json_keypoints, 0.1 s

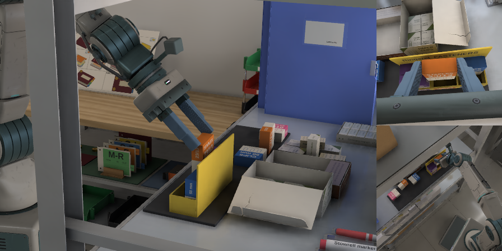R 550 -285 121, 70 -14 -71, -27 -96 -8, 51. Base. Camera 662 -1321 498, -12 94 -33, 99 13 2
{"arm": {"points": [466.5, -268.5, 205.5, 559.7, -250.8, 123.8, 540.1, -319.1, 117.8]}, "base": [0.0, 0.0, 0.000]}

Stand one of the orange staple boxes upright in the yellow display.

{"arm": {"points": [477.3, -269.9, 198.3, 570.4, -254.5, 116.9, 552.0, -318.8, 111.4]}, "base": [-0.1, 0.0, 0.000]}
